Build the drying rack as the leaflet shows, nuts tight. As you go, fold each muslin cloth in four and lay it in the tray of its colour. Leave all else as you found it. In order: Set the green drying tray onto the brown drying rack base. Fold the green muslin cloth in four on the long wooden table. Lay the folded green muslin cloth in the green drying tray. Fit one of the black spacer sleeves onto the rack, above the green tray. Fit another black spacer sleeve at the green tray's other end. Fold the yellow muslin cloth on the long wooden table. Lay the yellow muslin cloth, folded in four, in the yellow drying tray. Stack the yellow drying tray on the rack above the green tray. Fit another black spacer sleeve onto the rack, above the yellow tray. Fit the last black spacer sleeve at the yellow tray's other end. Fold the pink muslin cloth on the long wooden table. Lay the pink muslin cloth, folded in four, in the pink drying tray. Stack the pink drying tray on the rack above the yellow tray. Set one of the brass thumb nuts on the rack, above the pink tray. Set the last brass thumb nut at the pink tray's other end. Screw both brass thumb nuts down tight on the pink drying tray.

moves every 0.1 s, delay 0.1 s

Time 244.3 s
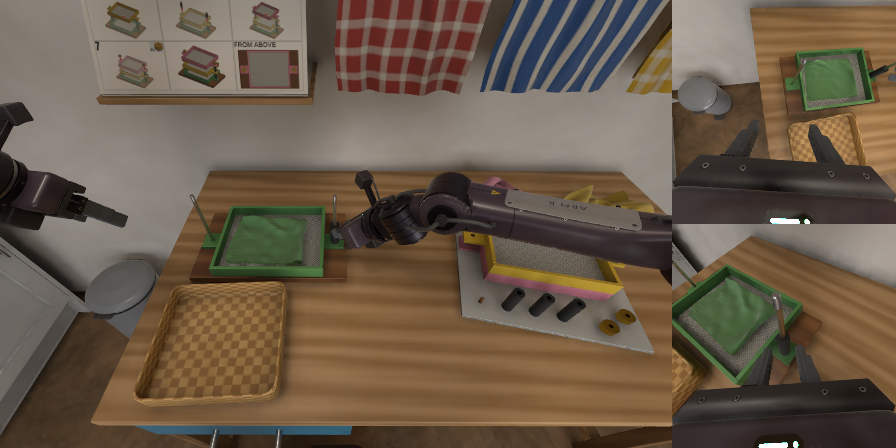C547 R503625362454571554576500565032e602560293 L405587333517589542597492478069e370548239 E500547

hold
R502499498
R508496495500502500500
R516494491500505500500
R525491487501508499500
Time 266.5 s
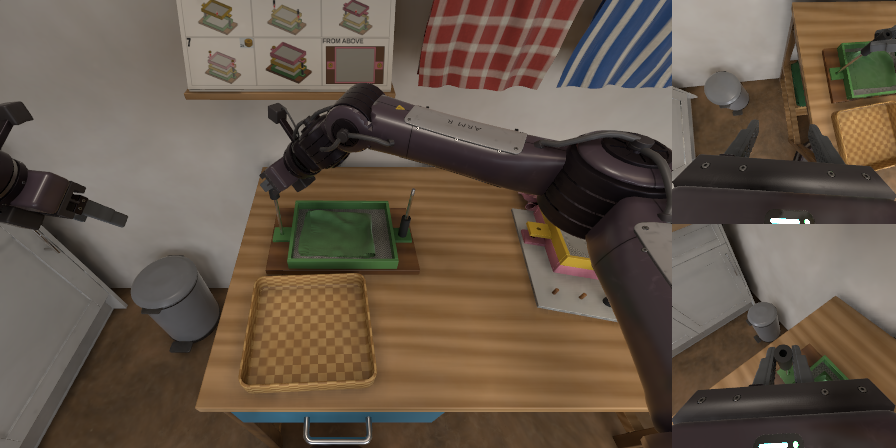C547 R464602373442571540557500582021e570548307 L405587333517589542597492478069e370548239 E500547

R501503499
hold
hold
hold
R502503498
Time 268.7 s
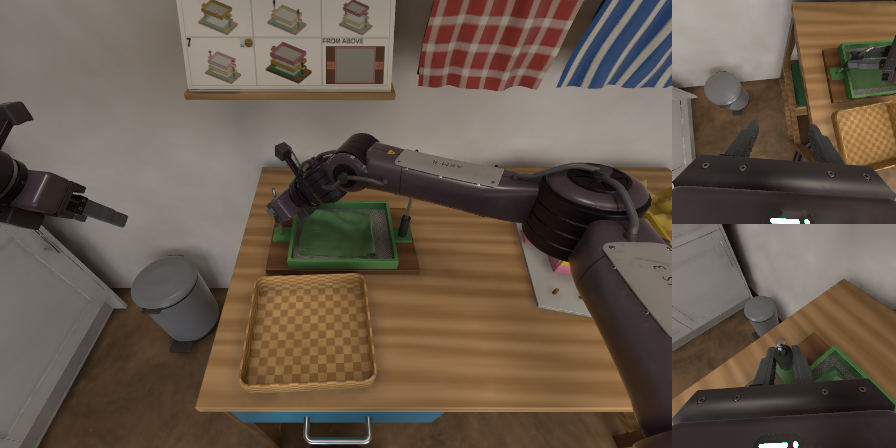C547 R464621373442571540557500582021e569558307 L405587333517589542597492478069e370548239 E500547

R501515499
R501514499
R501512499
R501510499
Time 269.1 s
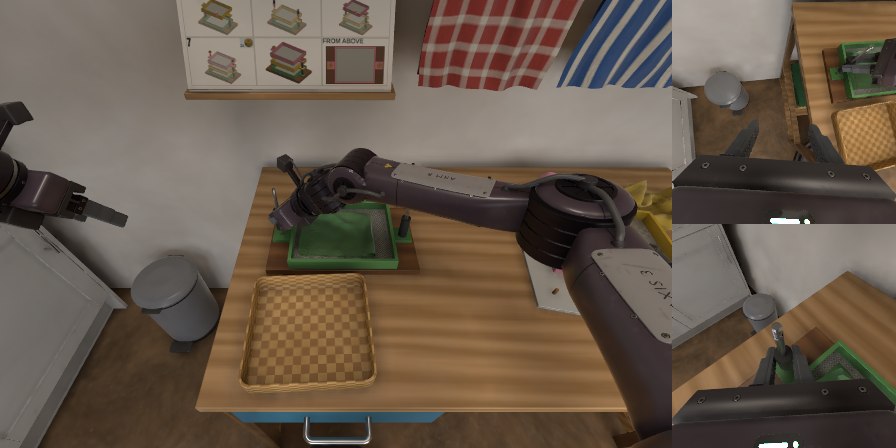C547 R464627373442571540557500582021e568561307 L405587333517589542597492478069e370548239 E500547

R501507499
R501503499
hold
hold
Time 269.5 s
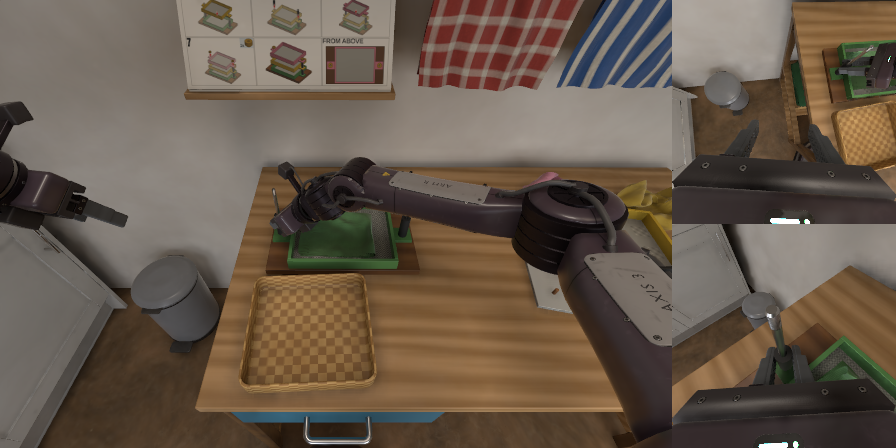C547 R464631373442571540557500582021e568563307 L405587333517589542597492478069e370548239 E500547

R501500499
hold
R501501499
R501502499
R501503499
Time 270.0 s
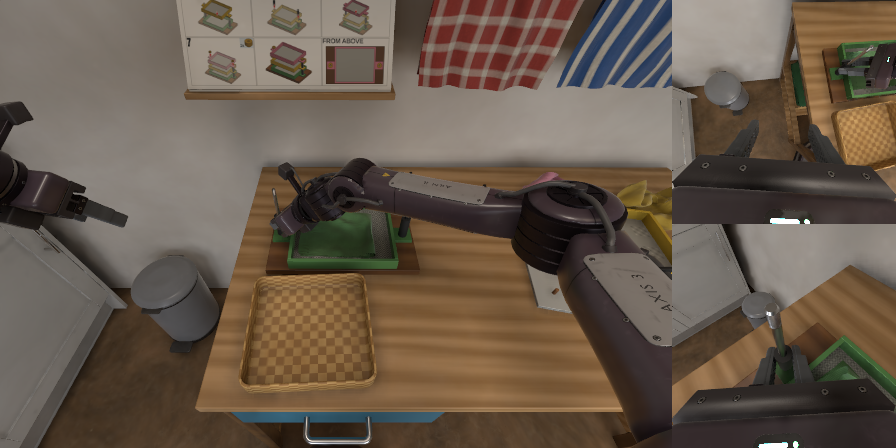C547 R464631373442571540557500582021e568564307 L405587333517589542597492478069e370548239 E500547

R501502499
R501502499
hold
hold
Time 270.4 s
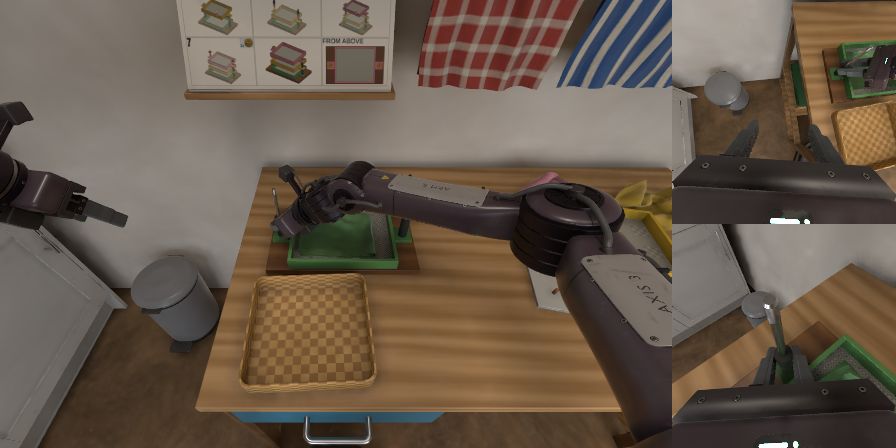C547 R464633373442571540557500582021e567564307 L405587333517589542597492478069e370548239 E500547

R501501499500500500511
hold
hold
hold
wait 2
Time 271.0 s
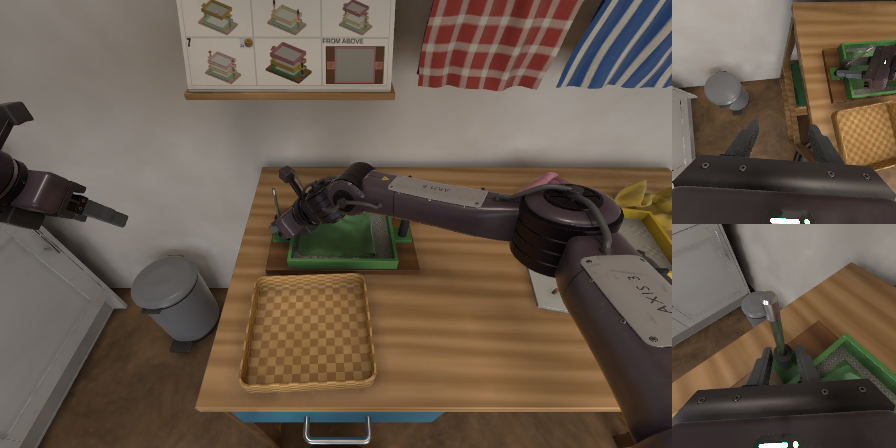C547 R464633373442571540557500582032e567565307 L405587333517589542597492478069e370548239 E500547

hold
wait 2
R504495497
R507491494
R511487492
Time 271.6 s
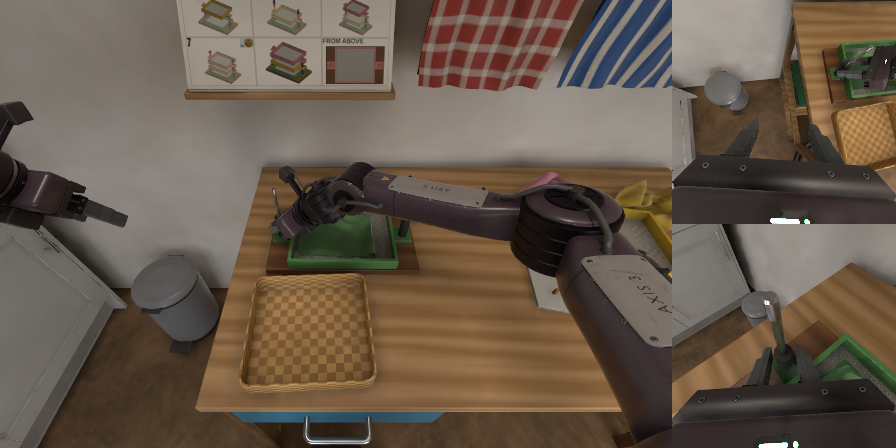C547 R465633373442571540557500582032e568564307 L405587333517589542597492478069e370548239 E500547

R513484490
R517481489500502500500
R520479489499504500503e518486497
R524477489498506500500
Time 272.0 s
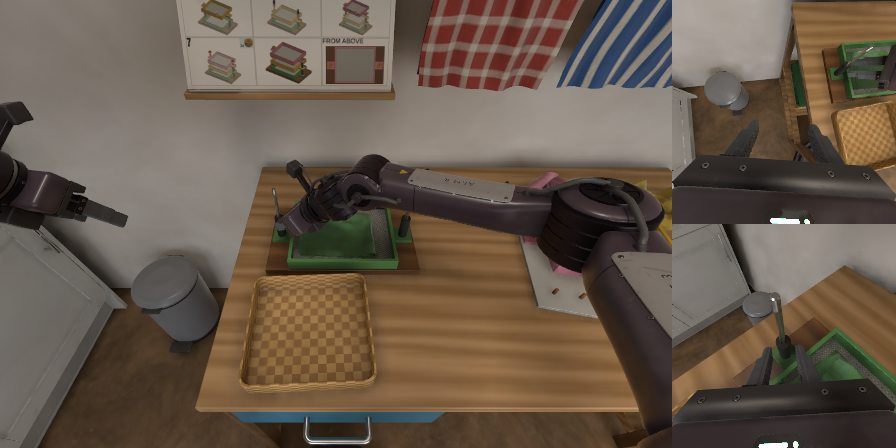C547 R470626369442571541558500582032e576561305 L405587333517589542597492478069e370548239 E500547

R527476488497508499504
R528476488497509499500
R528475488497509499504
R528475488497509499500
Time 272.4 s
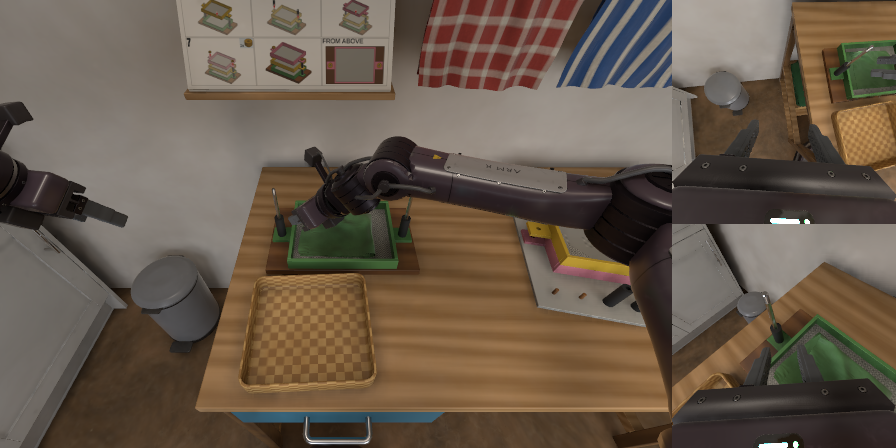C547 R480617365447572544565502576036e586555303 L405587333517589542597492478069e370548239 E500547

R528475488496509499500
R529476489496510500500
R530477490497510499503
R533480492497512498500
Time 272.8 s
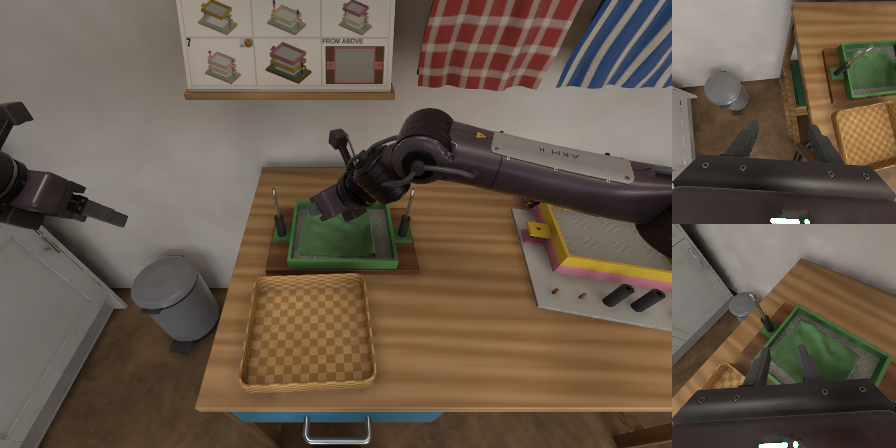C547 R492607360454575547575505565038e594549298 L405587333517589542597492478069e370548239 E500547

R537483495497514498500
R539486498497515498500
R540487499497516497500
R540487499497516497500
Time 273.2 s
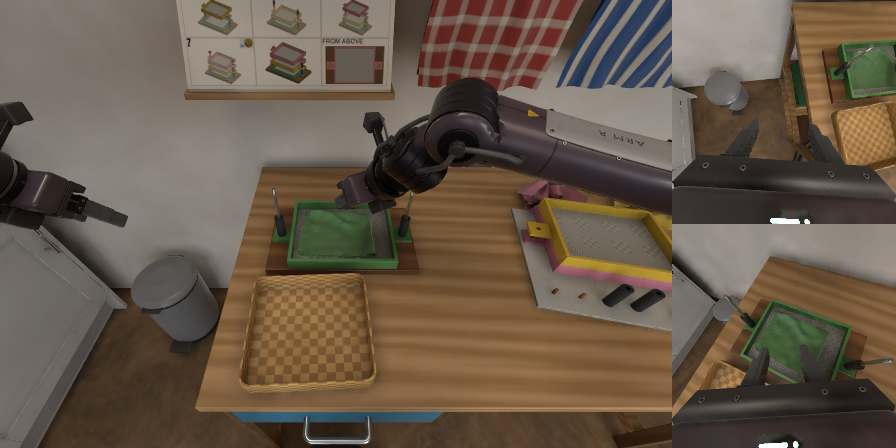C547 R509598358467579553588506547041e601545294 L405587333517589542597492478069e370548239 E500547

R541487498497516497503e507486492
R541487498497516497500e507479490
R541487498497515498504e506475488
R537488498497514498500e504474488
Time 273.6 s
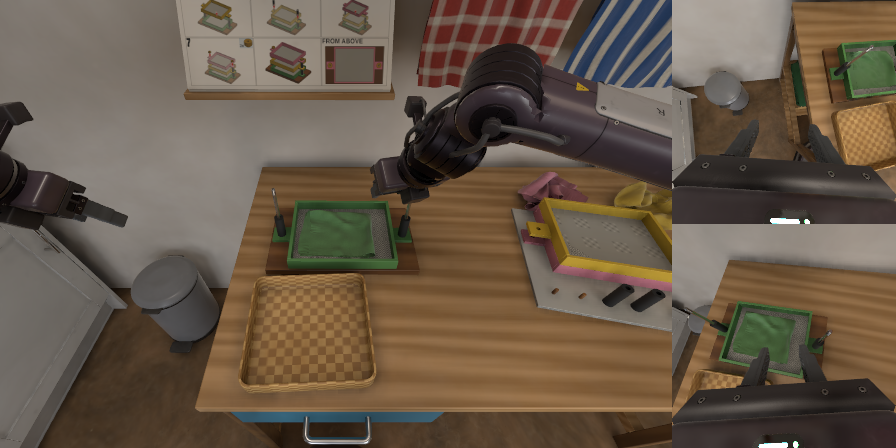C547 R524593358482582555596504527041e605538290 L405587333517589542597492478069e370548239 E500547

R534489498497513498500e502476489
R527491498498511498500e500479491
R520494499499508498500e499485494
R511497499499504499500e498492498
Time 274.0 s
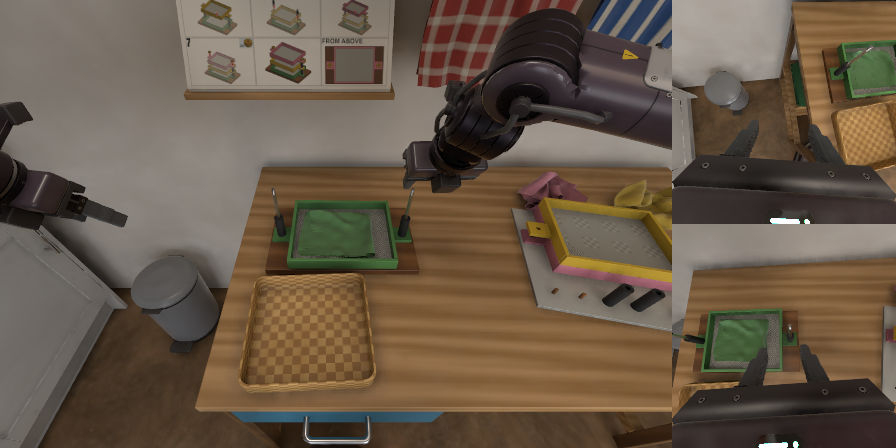C547 R540588357496584554600501506045e607528284 L405587333517589542597492478069e370548239 E500547

R504498499
hold
hold
B500499500
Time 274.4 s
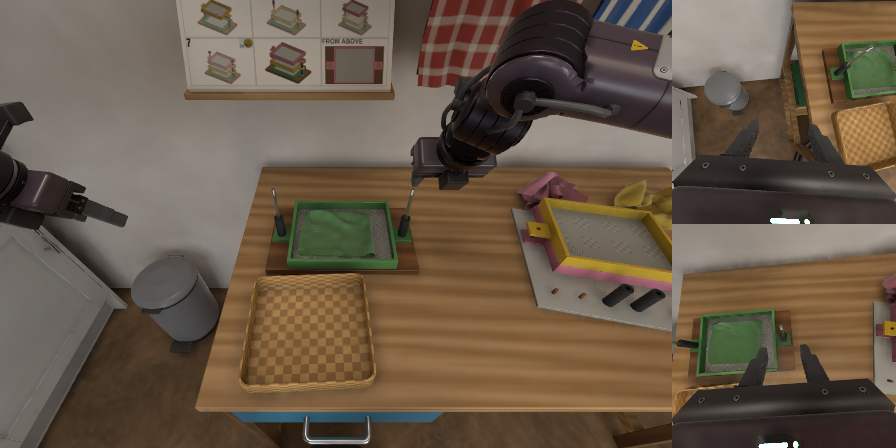C547 R544587357499585553600500500045e607526283 L405587333517589542597492478069e370548239 E500547

B500495500
B501489500
B502482500
B502476500
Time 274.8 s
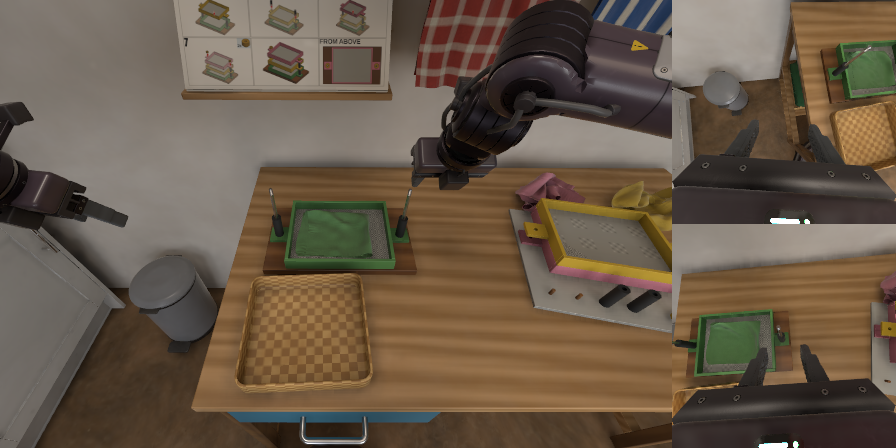C547 R544587357500585553600500501045e607526283 L405587333517589542597492478069e370548239 E500547

B502471500
B503466500
B503461501
B503456501
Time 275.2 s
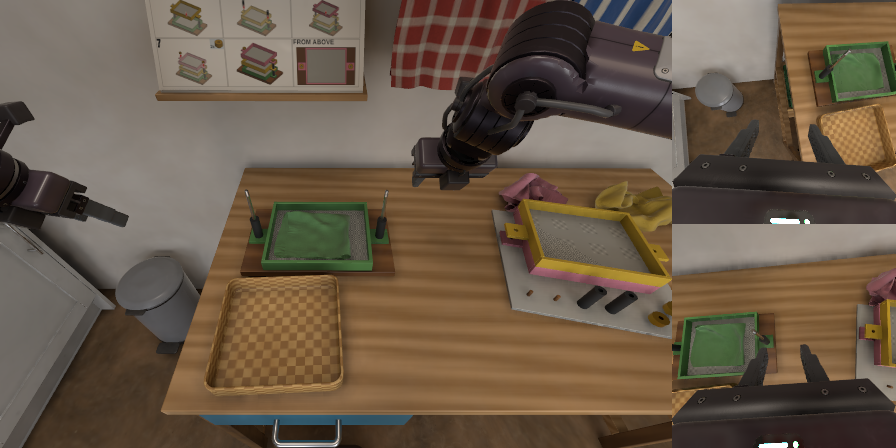C547 R544587357500585553600500501045e605526283 L405587333517589542597492478069e368548239 E500547

B504452500
B504448500
B504443500
B505440500
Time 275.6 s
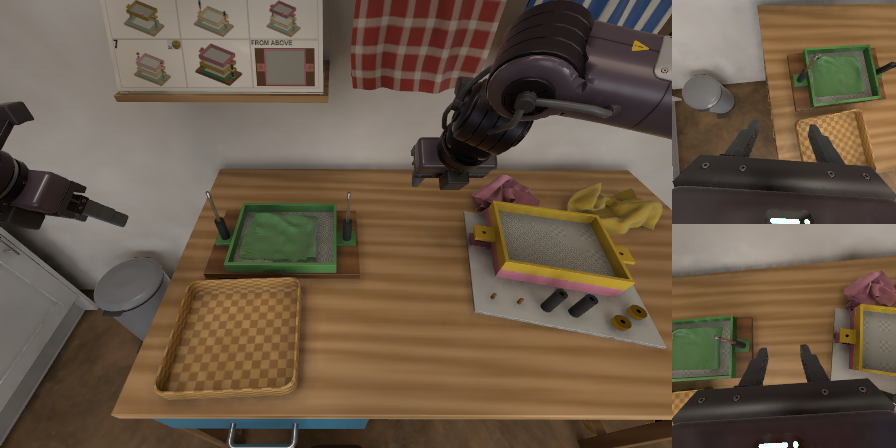C547 R544587357500585553600500501045e607526283 L405587333517589542597492478069e370548239 E500547

B505437500
B505434501
B505431501
B506430500
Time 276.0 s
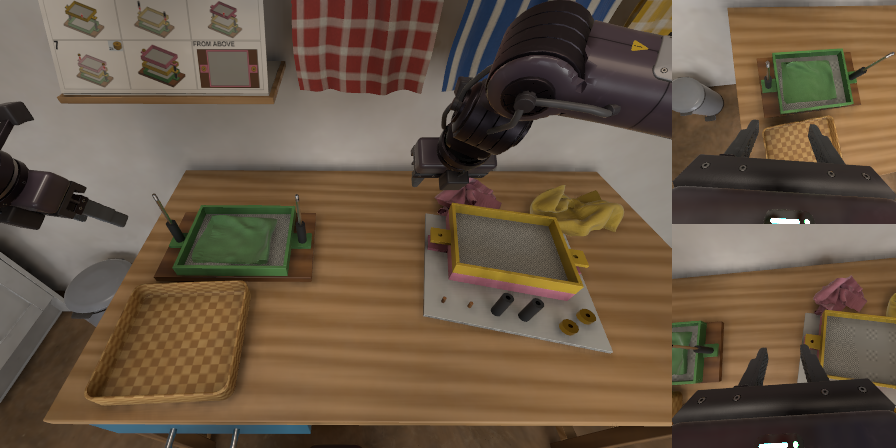C547 R544587357500585553600500501045e604526283 L405587333517589542597492478069e366548239 E500547

B506429500
R501500499 B506428500
B506428500
B505428500
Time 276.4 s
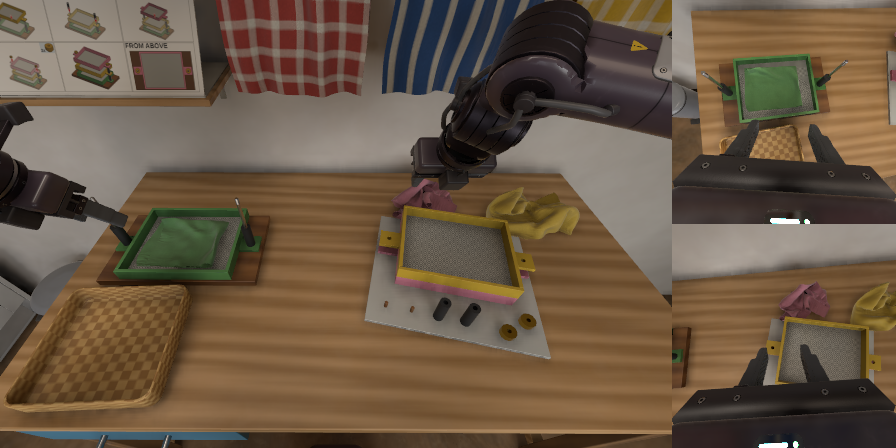C547 R544587357499585553600500501045e603526283 L405587333517589542597492478069e366548239 E500547

B505428501
B506429501
B506431500
B505433500
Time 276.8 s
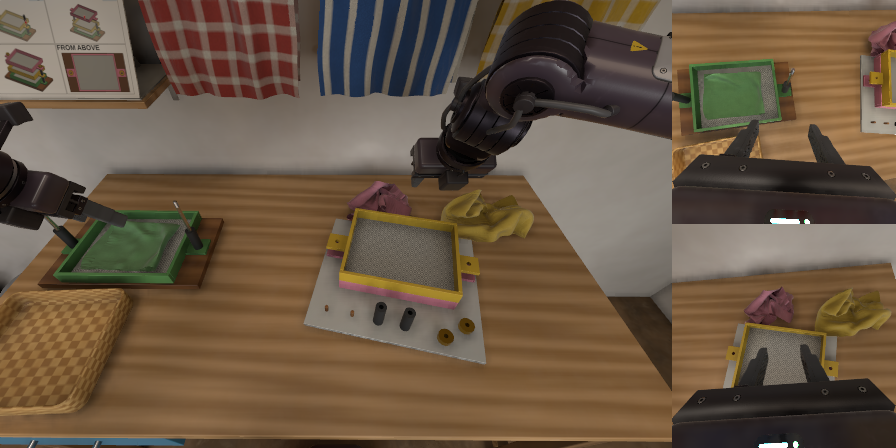C547 R543587357499585553600500501045e603526283 L405587333517589542597492478069e366548239 E500547

B505436500
B505438501
B505441501
B504445500
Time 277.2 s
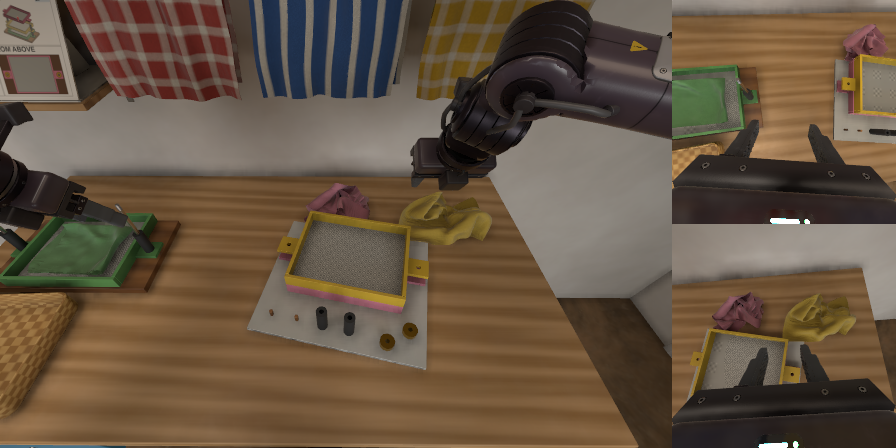C547 R543587357499585553600500501045e603526283 L405587333517589542597492478069e366548239 E500547

B504450500
B504454500
B503458500
B502463500
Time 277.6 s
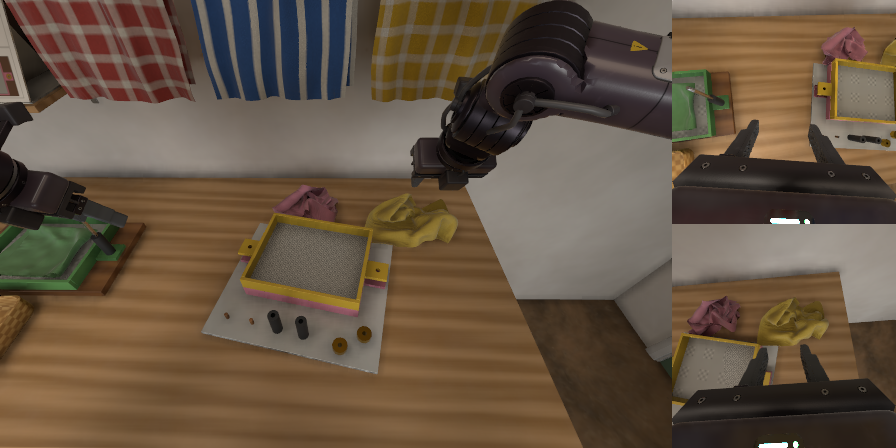C547 R543587357499585553600500501045e606526283 L405587333517589542597492478069e369548239 E500547

B502469501
B502474500
B502480500
B502486500
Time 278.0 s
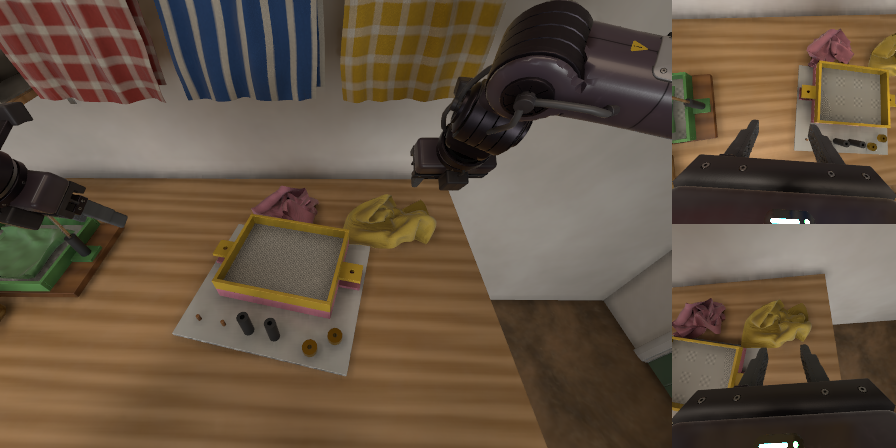C547 R543587357499585553600500501045e605526283 L405587333517589542597492478069e368548239 E500547

B501491500
hold
hold
hold
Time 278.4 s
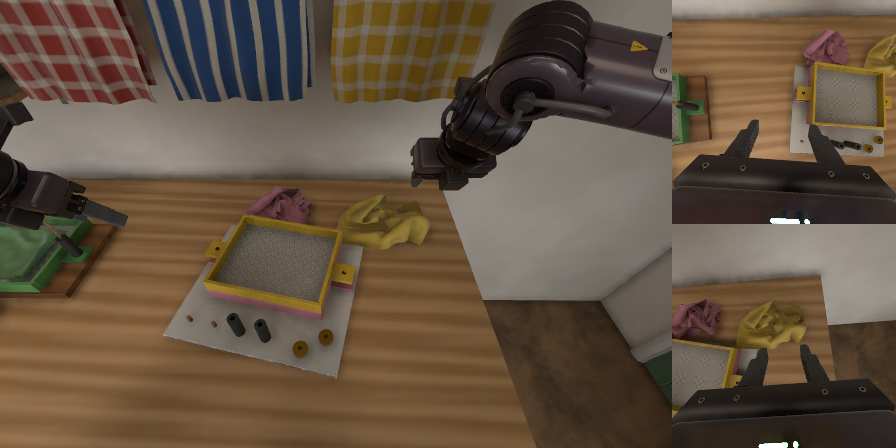C547 R543587357499585553600500501045e606526283 L405587333517589542597492478069e369548239 E500547

hold
hold
hold
hold
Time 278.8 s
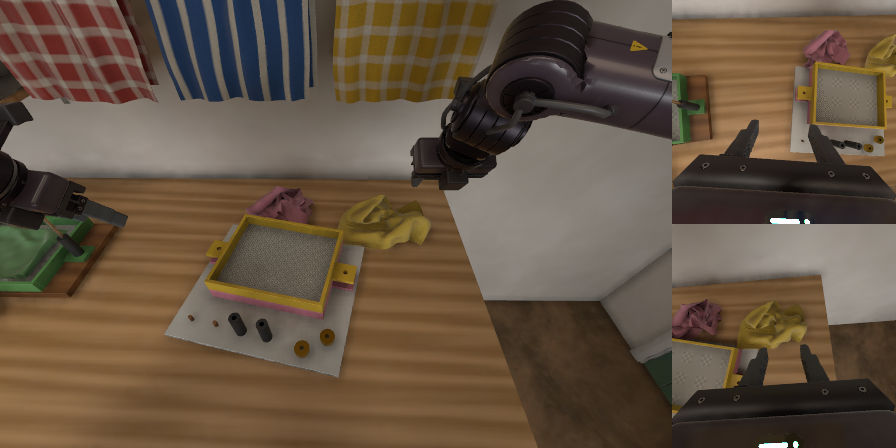C547 R544587357499585553600500501045e607526283 L405587333517589542597492478069e370548239 E500547

hold
hold
R502503504500497500500e500499499
R504508510500494500497e501498498
R506512516501492500500e503503499
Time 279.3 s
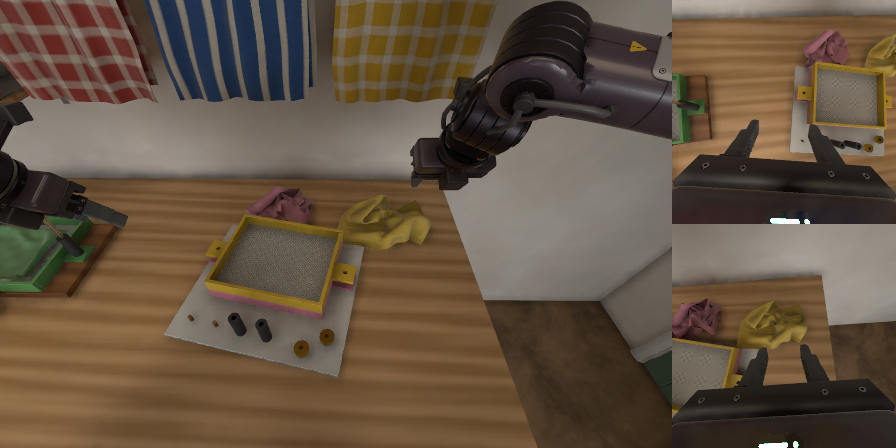C547 R544588358499585553600500502045e607525283 L405587333517589542597492478069e370548239 E500547

R507515520501490501500e504509501
R507519524501487501500
R508520526501486500500
R508520526501486500497
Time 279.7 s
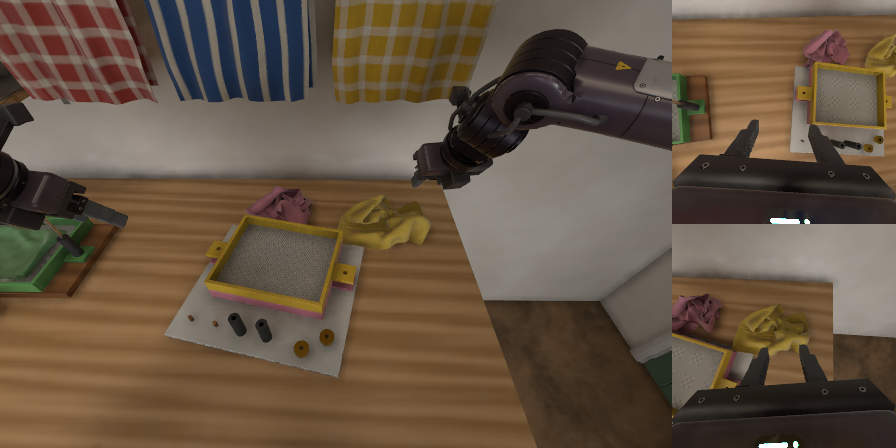C547 R546595367490585552598500518042e609529283 L405587333517589542597492478069e370548239 E500547

R507520526501486501495
R507520526501486501500
R508521525501485500500
R507522523501485500500
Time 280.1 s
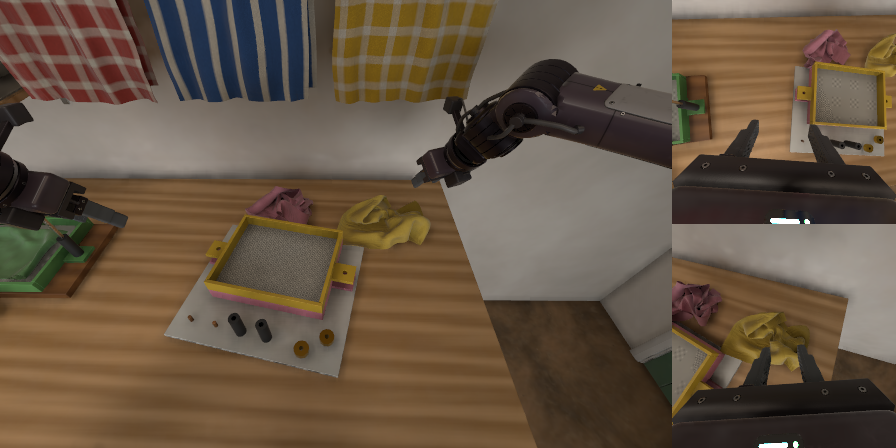C547 R549603378480584550593501536037e608534285 L405587333517589542597492478069e370548239 E500547

R506523522501485500500
R506525519501485500500
R505527517501485500500
R505527517500485500500
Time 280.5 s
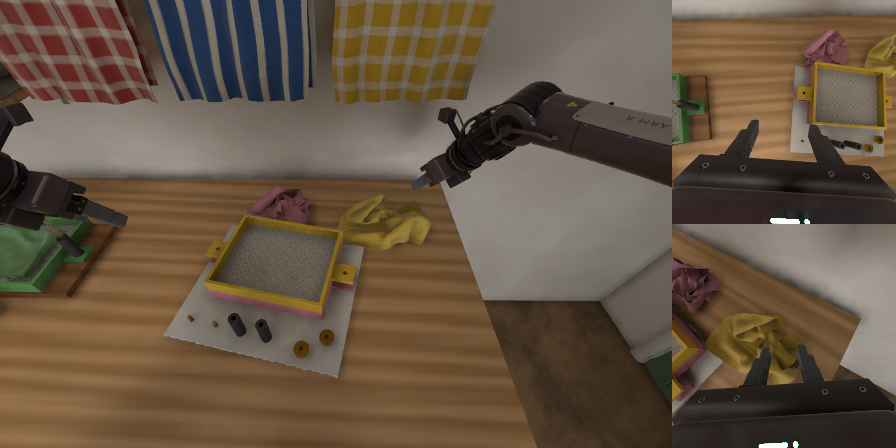C547 R552615389468584544581500559037e603539291 L405587333517589542597492478069e369548239 E500547

R505526516500485500500
R504524515501486501500
R504522514501487500500
R504517510500490500500
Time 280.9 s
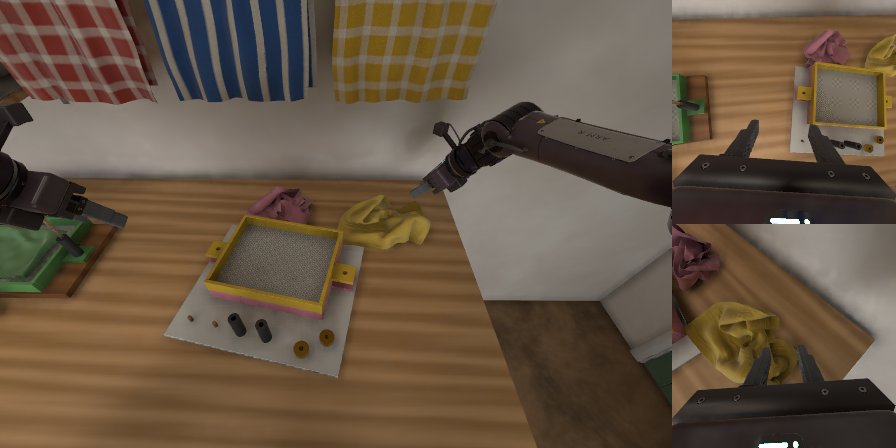C547 R553627397459584536566500575037e594546298 L405587333517589542597492478069e370548239 E500547

R502512507500493500500
R502506503501496500500
hold
hold
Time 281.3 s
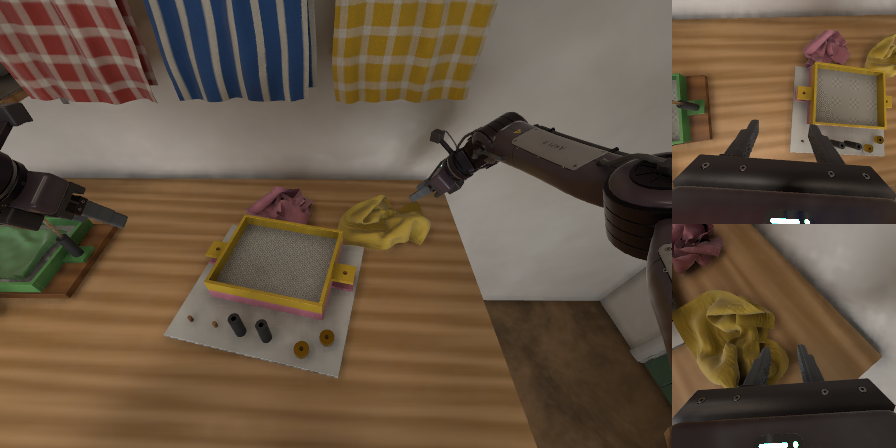C547 R554633401455584530556500583037e585552303 L405587333517589542597492478069e370549238 E500547

hold
R501502499500501500497
R501505499500500500494
R501508499
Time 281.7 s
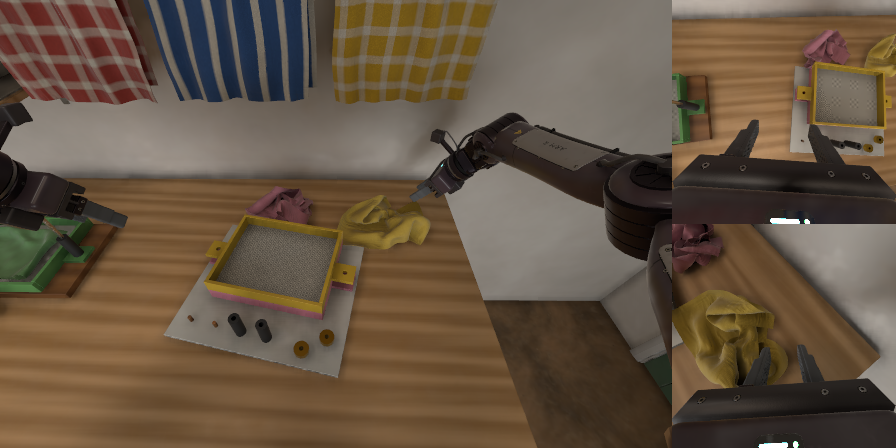C547 R554633401455584531556500583037e585552303 L405587333517589542597492478069e369549239 E500547

R502510500500500500493
R501511500
R502512500
R501512499
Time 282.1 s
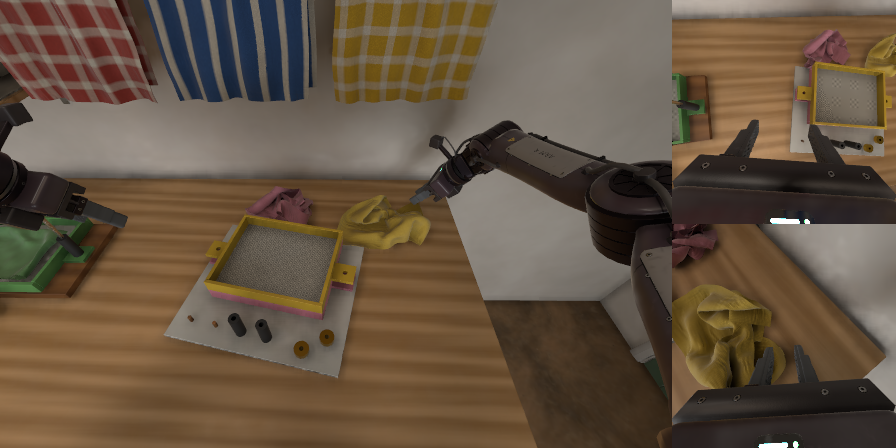C547 R555637402455584531556500583028e583555304 L405587333517589542597492478069e370549239 E500547

R501511498
R501509498
R501508498
R500507497
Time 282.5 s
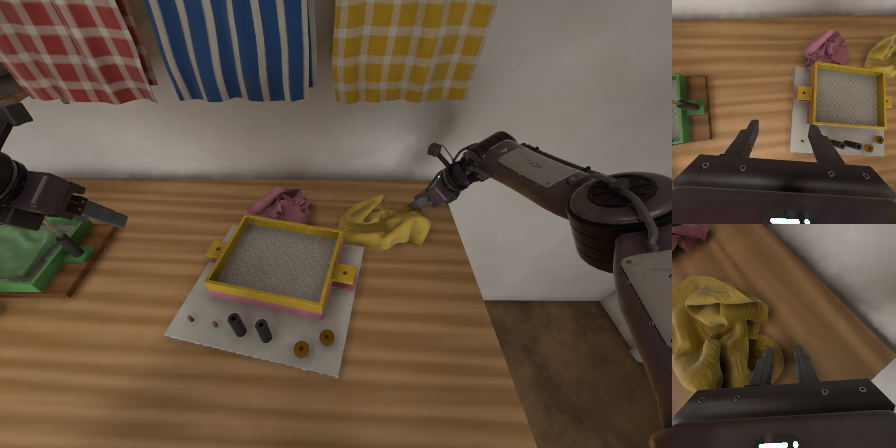C547 R555643402455584531556500583028e580559304 L405587333517589542597492478069e370549239 E500547

R501505498
hold
hold
hold
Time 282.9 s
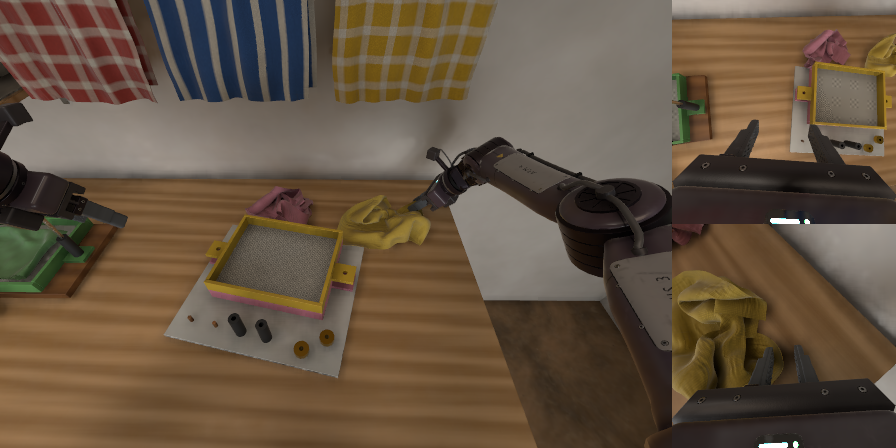C547 R555646402455584531556500583028e579561304 L405587333517589542597492478069e370549239 E500547

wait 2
R501499497
hold
R500499497
hold
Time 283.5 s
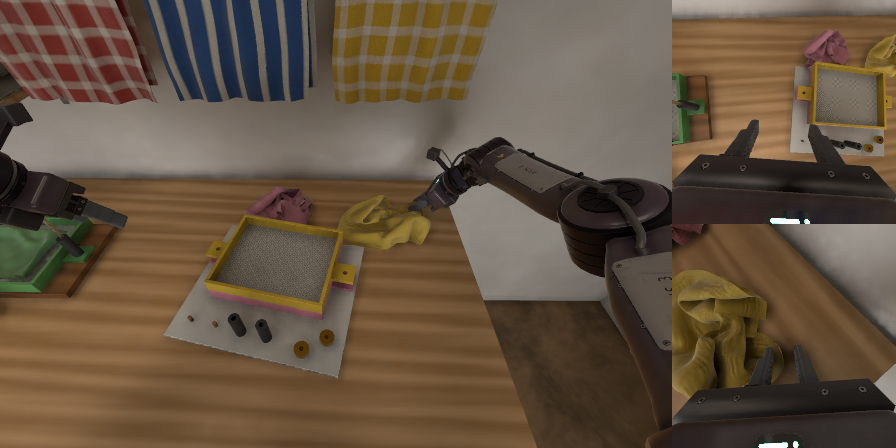C547 R555646402455584531556500583028e580561304 L405587333517589542597492478069e370549239 E500547

hold
R501499498500500500495
hold
hold
hold
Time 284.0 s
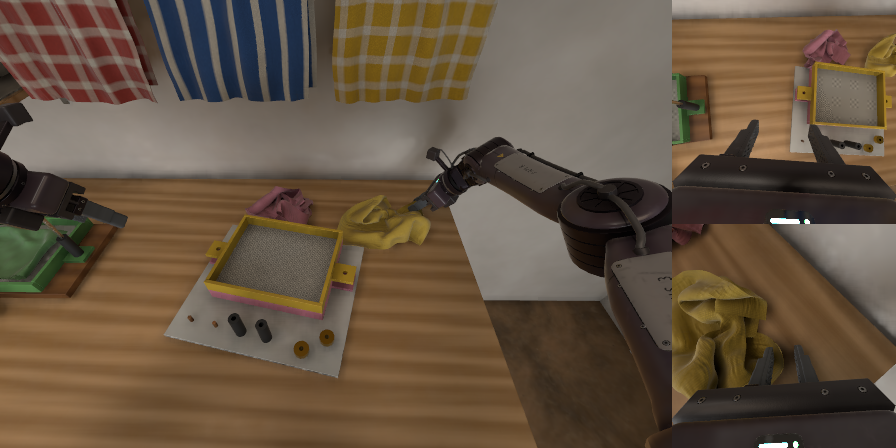C547 R555646402455584531556500583028e579561304 L405587333517589542597492478069e370549239 E500547

hold
hold
R501499497500500500495
hold
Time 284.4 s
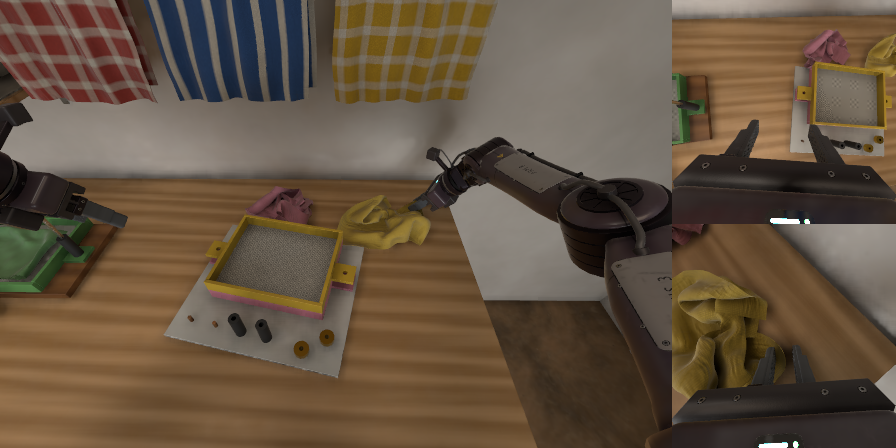C547 R555646402455584531556500583023e579561304 L405587333517589542597492478069e370549239 E500547

hold
R500498498500500500495
hold
hold
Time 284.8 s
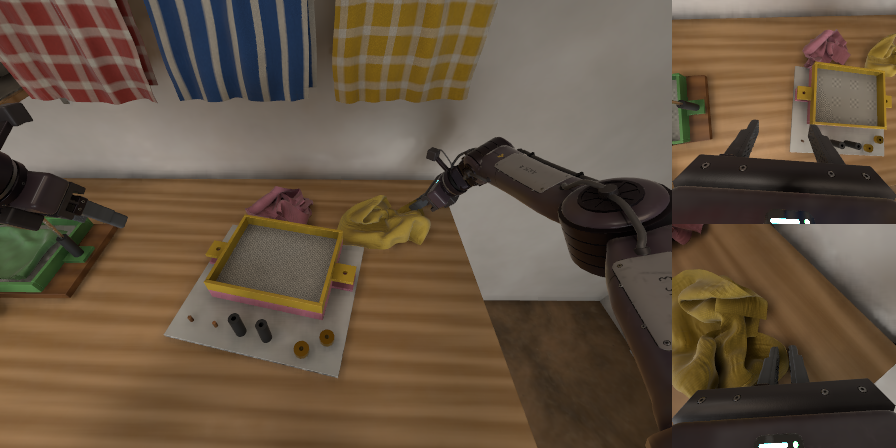C547 R555645402455584530556500583013e579561304 L405587333517589542597492478069e370549239 E500547

R501499498500500500494
R501499498500500501494
R501500497500500501495
hold
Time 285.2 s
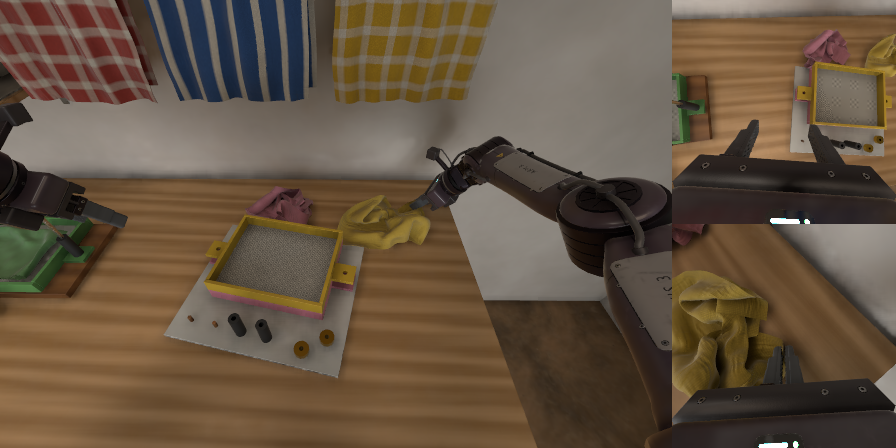C547 R555645402455584530556500583004e579561304 L405587333517589542597492478069e370549239 E500547

R501499498
hold
hold
hold
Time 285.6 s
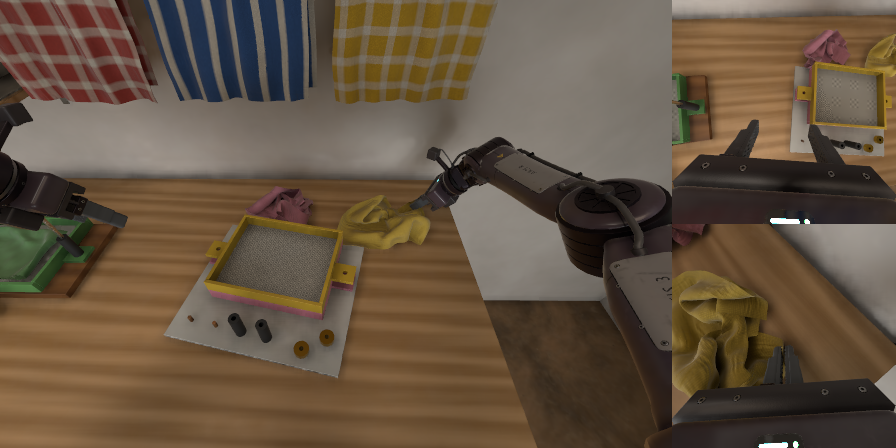C547 R555645402454584530556500583004e579561304 L405587333517589542597492478069e370549239 E500547

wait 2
R500496497
R500492496
R501489496
R501486496
